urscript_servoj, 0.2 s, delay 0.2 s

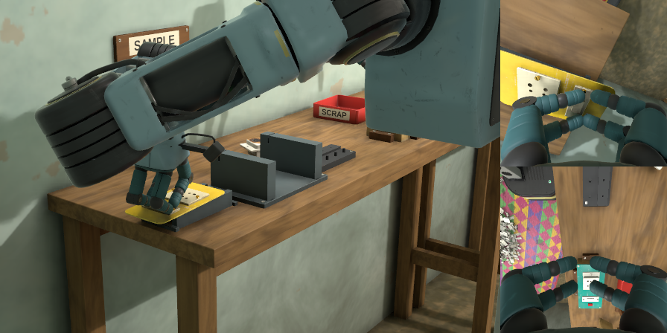R joints 104 91 -105 108 -90 89 -163, 395 -431 144, 0 0 -100, 100 0 0, 14, tips 19 -15 109, 19 15 109, -19 15 109, -19 -15 110. L joints 55 44 -71 112 -121 89 174, 439 154 26, 12 -3 -99, -34 94 -7, 5, tips 19 16 109, 19 -6 109, -19 -7 109, -19 6 109. Torso joints 673. Base. Camera -313 898 434, 59 -75 -31, -79 -62 0
servoj([1.8081, 1.5889, -1.8244, 1.8840, -1.5682, 1.5503, -2.8476]) # right
rq_move(224) # right
set_thumb([0.019, -0.015, 0.109]) # right
set_index([0.019, 0.015, 0.109]) # right
set_middle([-0.019, 0.015, 0.109]) # right
set_ring([-0.019, -0.015, 0.110]) # right
servoj([0.9555, 0.7616, -1.2473, 1.9551, -2.1185, 1.5466, 3.0289]) # left
rq_move(243) # left
set_thumb([0.019, 0.016, 0.109]) # left
set_index([0.019, -0.006, 0.109]) # left
set_middle([-0.019, -0.007, 0.109]) # left
set_ring([-0.019, 0.006, 0.109]) # left
set_torso([0.673])
set_base([0.000, 0.000, 0.0000])

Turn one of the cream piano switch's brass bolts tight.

set_middle([-0.019, 0.016, 0.109]) # right
servoj([0.9547, 0.7572, -1.2493, 1.9552, -2.1221, 1.5476, 3.0338]) # left
rq_move(255) # left
set_thumb([0.019, 0.002, 0.100]) # left
set_index([0.019, 0.009, 0.094]) # left
set_middle([-0.019, 0.008, 0.094]) # left
set_ring([-0.019, -0.009, 0.094]) # left
